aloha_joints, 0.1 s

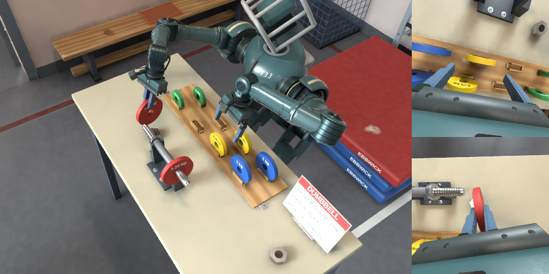R joints 107 25 -80 82 -92 97 44, 550 -99 163, 32 4 -95, 22 -98 3, 16. L joints 135 48 -103 128 -70 81 79, 357 140 136, 29 -8 -95, 0 -100 8, 110. Torso joints 250. Base. Camera 937 891 1199, -35 -54 -76, -84 54 0
[2.354, 0.830, -1.798, 2.239, -1.213, 1.407, 1.376, 1.00, 1.864, 0.442, -1.402, 1.435, -1.600, 1.687, 0.773, 0.14, 0.250, 0.000, 0.000, 0.000]

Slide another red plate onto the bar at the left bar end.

[2.355, 0.831, -1.797, 2.245, -1.210, 1.407, 1.380, 1.00, 1.863, 0.363, -1.432, 1.305, -1.669, 1.655, 0.874, 0.01, 0.250, 0.000, 0.000, 0.000]
